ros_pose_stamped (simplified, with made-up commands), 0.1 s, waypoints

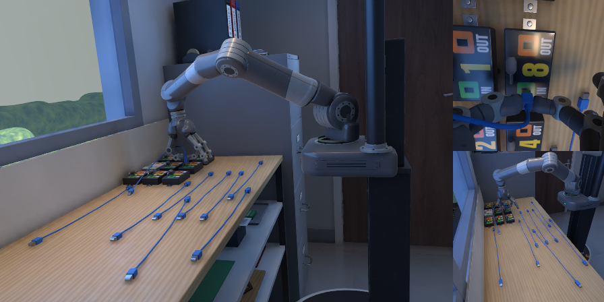R 661 -49 58, -8 -1 -100, -100 -3 8, 9, tips 0 -18 158, 30 95 177, 0 14 160, -30 95 176. Base. Camera -11 1330 378, 33 -92 -19, -94 -32 -9
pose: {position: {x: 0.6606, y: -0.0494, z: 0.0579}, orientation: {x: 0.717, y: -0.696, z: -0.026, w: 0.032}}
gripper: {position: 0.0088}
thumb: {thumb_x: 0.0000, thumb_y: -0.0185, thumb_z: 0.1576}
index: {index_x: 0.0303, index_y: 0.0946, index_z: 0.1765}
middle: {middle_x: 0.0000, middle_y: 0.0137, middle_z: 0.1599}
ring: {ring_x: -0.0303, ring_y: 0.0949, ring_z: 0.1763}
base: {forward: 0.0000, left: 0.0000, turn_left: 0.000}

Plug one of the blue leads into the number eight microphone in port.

pose: {position: {x: 0.6603, y: -0.0492, z: 0.0503}, orientation: {x: 0.717, y: -0.696, z: -0.026, w: 0.032}}
gripper: {position: 0.0000}
thumb: {thumb_x: 0.0000, thumb_y: 0.0060, thumb_z: 0.1415}
index: {index_x: 0.0303, index_y: 0.0941, index_z: 0.1767}
middle: {middle_x: 0.0000, middle_y: -0.0227, middle_z: 0.1313}
ring: {ring_x: -0.0303, ring_y: 0.0948, ring_z: 0.1764}
base: {forward: 0.0001, left: 0.0000, turn_left: 0.000}
